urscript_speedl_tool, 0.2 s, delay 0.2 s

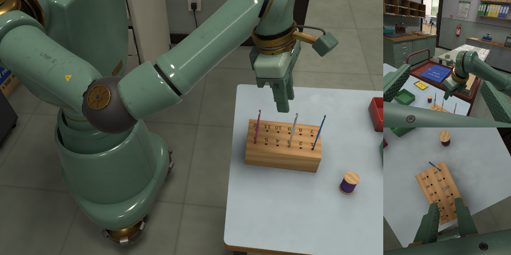R 147 463 465, 24 97 -10, -42 1 -91, 26. L 100 212 717, 33 7 -94, -94 9 -32, 110. Camera 649, -5 75 66, 100 6 0

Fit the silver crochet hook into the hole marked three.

speedl(in_tool([0.007, -0.003, -0.073, 0.00, 0.00, 0.00]), a=5) # right
rq_move(196) # right
speedl(in_tool([0.000, 0.000, 0.000, 0.00, 0.00, 0.00]), a=5) # left
rq_move(0) # left
